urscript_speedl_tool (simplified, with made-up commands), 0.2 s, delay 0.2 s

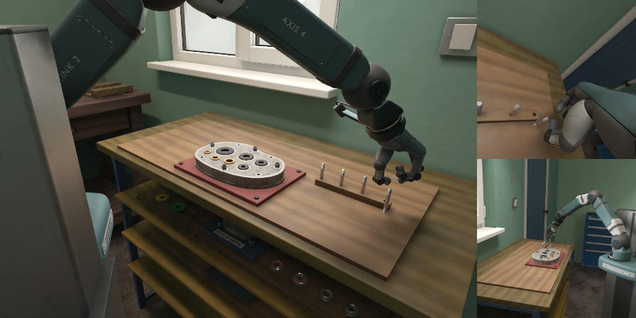R 319 305 547, 0 100 0, 98 0 18, 9, tips 18 30 107, 18 64 107, 6 43 74. Base. Camera 385, 0 41 91, 100 -1 0

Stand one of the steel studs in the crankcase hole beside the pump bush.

speedl(in_tool([0.008, -0.001, 0.045, 0.00, 0.00, 0.00]), a=5)
rq_move(232)
set_thumb([0.000, 0.000, 0.000])
set_index([0.000, 0.000, 0.000])
set_middle([0.000, 0.000, 0.000])
set_base([0.000, 0.000, 0.00])
